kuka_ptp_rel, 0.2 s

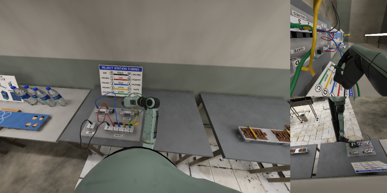R joints 23 11 119 59 -90 -107, 622 -18 211, 81 8 -59, -1 99 12, 0, tips 23 43 128, 25 66 131, 9 54 76, -14 51 67. Torso joints 683. Base. Head -15 48. Camera 106 -20 812, 65 -17 -74, -26 -97 0

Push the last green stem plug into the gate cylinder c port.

PTP_REL {A1 -1.90, A2 -3.76, A3 -2.99, A4 1.97, A5 5.97, A6 -11.88}
